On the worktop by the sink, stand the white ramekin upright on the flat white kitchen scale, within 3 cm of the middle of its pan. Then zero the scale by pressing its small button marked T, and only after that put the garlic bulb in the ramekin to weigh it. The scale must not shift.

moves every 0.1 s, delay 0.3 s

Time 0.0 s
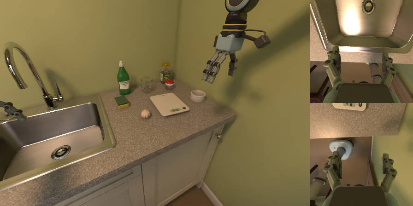C531 R558542363499600501589500546104e591431314 L382564322500600500588500547104e418524252

hold
R501499500
R504497501501500500500
R509494504502501501500 L500499499
R514491506504502501500
R519489508505502501500 L501499499
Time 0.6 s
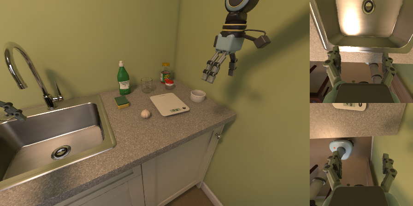C531 R558542363500600501589500546104e591431314 L382564322500600500588500547104e418524253

R523488510506503501500
R525488512508504502500
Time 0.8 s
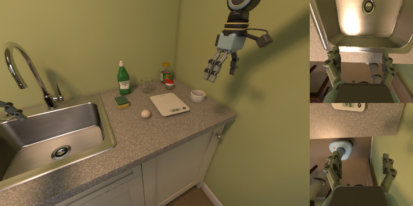C531 R560541364499600502589500546104e594432312 L382564322500600500588500547104e418524252

R526489514510505502500
R525491515511505502500
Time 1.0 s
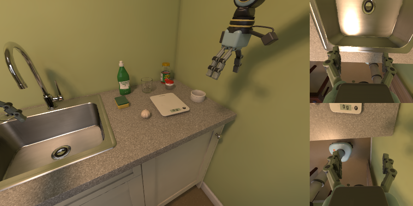C531 R564539366498600505590499544104e600434310 L382564322500600500588500547104e418524252

R522493517512506502500
R517494518513507503500
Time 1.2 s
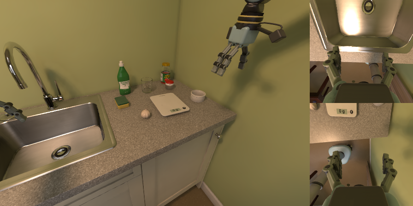C531 R569536368497599511591498542104e609438306 L382564322500600500588500547104e418524252

R512495520513508503500
R507496521513509503500
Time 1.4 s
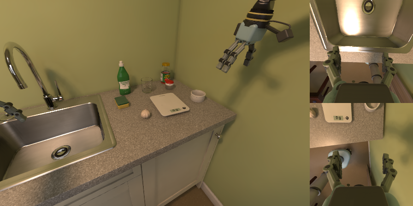C531 R575534372495598518592497538104e618446301 L382564322500600500588500547104e418524253

R502496521513509503500e510554492
R497495520513509504500e503559496
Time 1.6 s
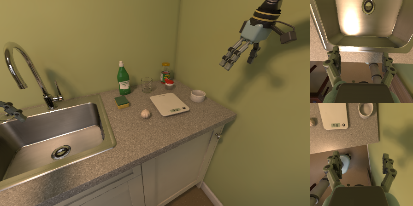C531 R579533375494596527594496533104e626457297 L382564322500600500588500547104e418524253

R495494519511509504500
R494493516510508504500
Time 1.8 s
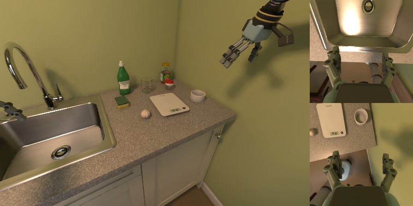C531 R580532380494593536596496527104e629466295 L382564322500600500588500547104e418524253

R492495513508506503500
R493495509506504502500
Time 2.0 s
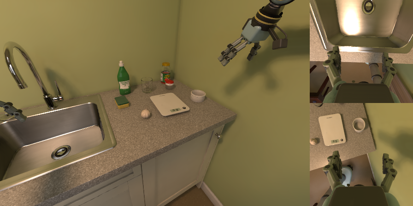C531 R580532384494589545598497520104e630479293 L382564322500600500588500547104e418524253

R495496506504503502500
hold
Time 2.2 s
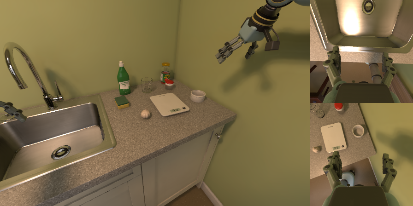C531 R579531387494586551599499514104e629487294 L382564322500600500588500547104e418524252

hold
hold
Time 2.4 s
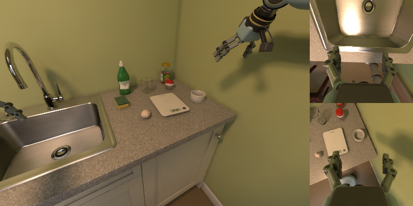C531 R577530390494584555599500511104e627493294 L382564322500600500588500547104e418524252

R500500500
R500501500 L500501500
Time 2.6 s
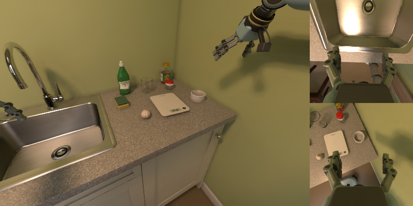C531 R577529390494583556600500509104e627494295 L382564322500600500588500547104e418524252

R500505500e499507500 L500505500e500505500
R500511499e500513500 L500511500e500513500
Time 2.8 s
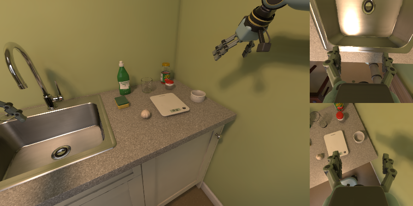C531 R577529390494583556600500510104e627494295 L382564322500600500588500547104e418524252

R500519499e500520500 L500519499e500521500
R500524500e500523500 L500524500e500524500
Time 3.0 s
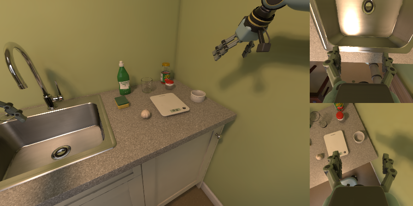C531 R577530390494583556600500510104e626494295 L382565322500600500588500547104e418524252

R500529500e500525499 L500529500e500525499
R500527499e500523499 L500527499e501524499
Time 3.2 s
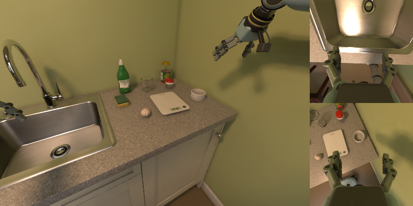C531 R577529390494583556600500510104e626493295 L382564322500600500588500547104e418523253

R500521499e500519500 L500522499e500522500
R500519499e501518500 L500519500e500521500
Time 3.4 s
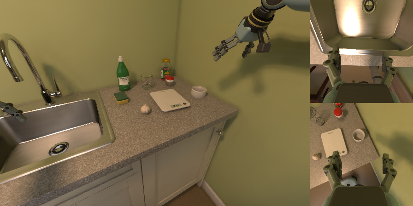C531 R577530390494583556600500510104e626493295 L382565322500600500588500547104e418523252

R500520499e501518500 L500520500e500522500
R500522500e501519500 L500521500e500523500
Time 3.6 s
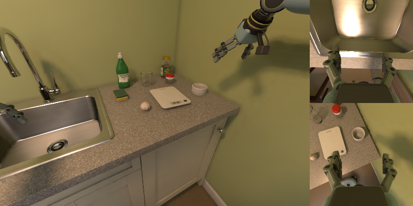C531 R577531390494583556600500510104e626494294 L382566322500600500588500547104e418523252

R500521500e501518500 L500521499e500523500
R500520499e501517500 L500520499e500522500
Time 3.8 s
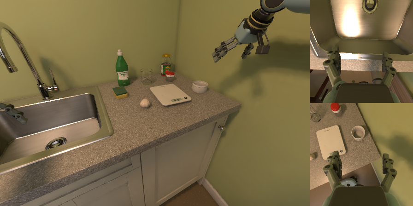C531 R577531390494583556600500510104e627493294 L382566322500600500588500547104e418523252

R500516499e502513501 L500517499e500521501
R500510499e502508501 L500510500e499518502
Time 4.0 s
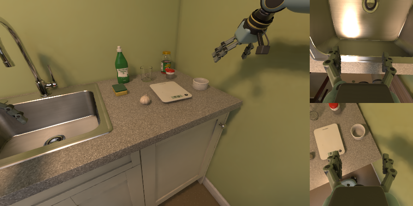C531 R577531390494583556600500510104e627492294 L382566322500600500588500547104e418523252

Le500509501
hold
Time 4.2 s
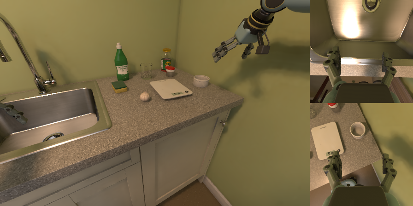C531 R577531390495583556600500510104e627491294 L382566321500600500588500547104e418524252

hold
hold
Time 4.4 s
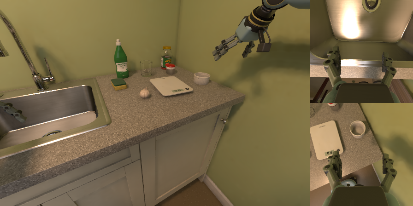C531 R577529390495583556600500509104e628489294 L382564321500600500588500547104e418524252

hold
R499506510500503500500
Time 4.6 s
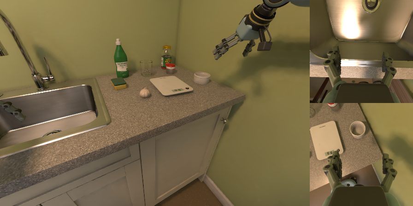C531 R577528390494582556600500510104e628489295 L382563322500600501588500547104e418525253

R496512521501505500500
R491520533501509500500
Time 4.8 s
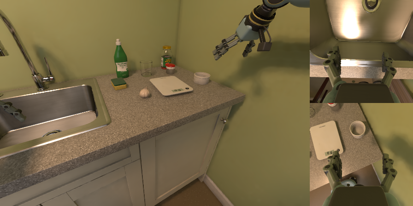C531 R577529390494582556600500510104e628489295 L382564322500600501588500547104e418525253

R490523540500514499500
R487525542500516499500
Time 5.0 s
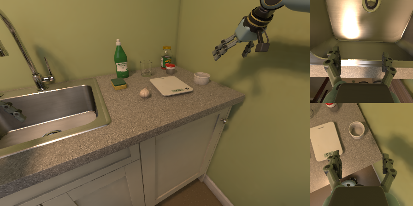C531 R577530393495583556600501507104e626495296 L382564322500600501588500547104e418525253

R486526542501517499500
R488526542501517499500
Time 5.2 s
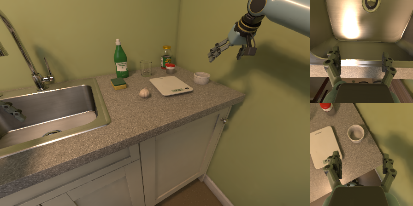C531 R575535400499583556600501500104e614511300 L382564322500600500588500547104e418525252

R489524540501515499500
R490520533501510499500
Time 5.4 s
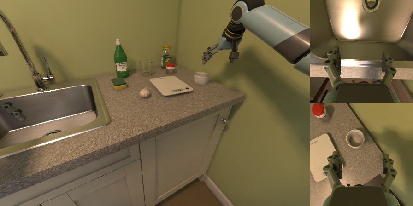C531 R572540409506583555599500489104e598521306 L382564322500600500588500547104e418525252

R491514524501505499500
R495507513
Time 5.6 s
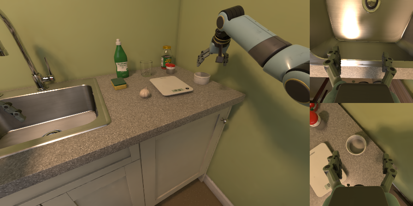C531 R570546418512583554597500477104e584524312 L382564322500600501588500547104e418525252

R499502504501501500500
R501499500
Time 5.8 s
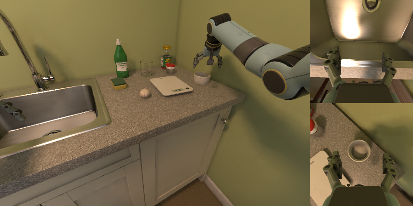C531 R568550424516583553596500472104e574522317 L382564322500600500588500547104e418525252

hold
hold
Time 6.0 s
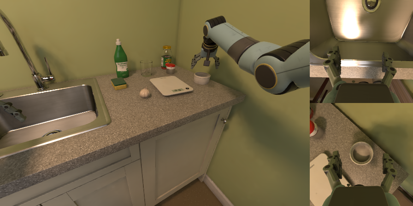C531 R567552427517583553596499471104e570520319 L382564322500600500588500547104e418525252

hold
R501509502
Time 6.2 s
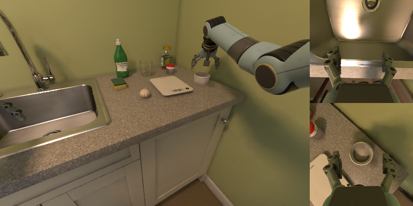C531 R567551427517583553596500470104e570520319 L382564322500600500588500547104e418525253

R502519505
R502527508
R501528509
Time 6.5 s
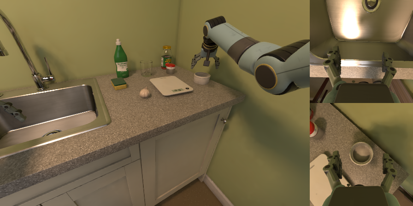C531 R567551427517583553596500470104e570520319 L382564322500600500588500547104e418525252

R501525507
R501518505
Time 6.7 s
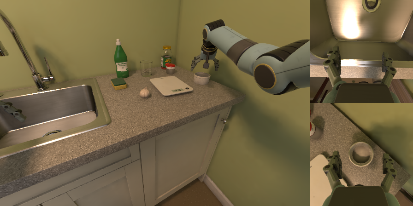C531 R567555428517583553595499470104e569520319 L382564322500600500588500547104e418525253

R501514504
R501512503
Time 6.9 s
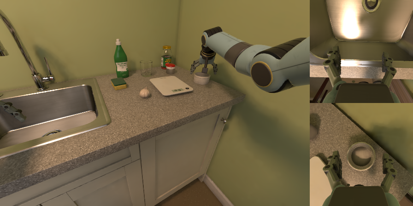C531 R568562430517583553595500470104e567519320 L382564322500600500588500547104e418525252

R500507502
hold
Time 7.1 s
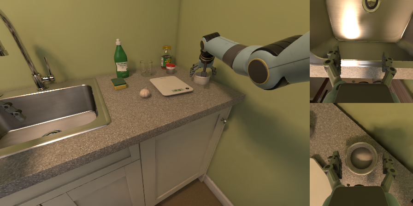C531 R568566431517583553595500470104e566518321 L382564322500600500588500547104e418525252

hold
hold
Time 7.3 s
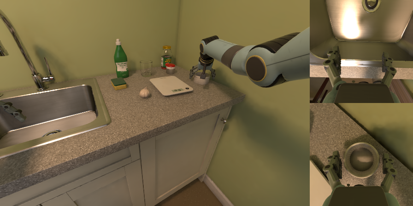C531 R568569432517583553595500470104e565517322 L382564322500600500588500547104e418525252

hold
hold
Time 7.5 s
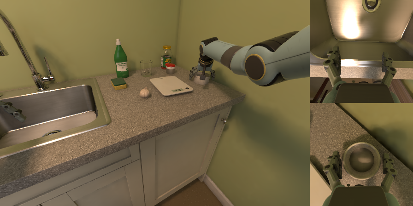C531 R568569432517583554595500470104e564517322 L382564322500600500588500547104e418525252

R501500500500500500480
hold
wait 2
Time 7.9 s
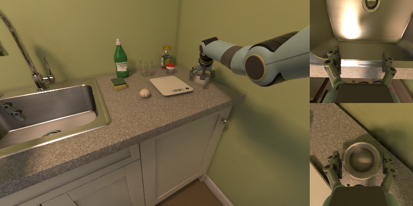C531 R568569432517583554595500470104e564517322 L382564322500600500588500547104e418525252

hold
hold
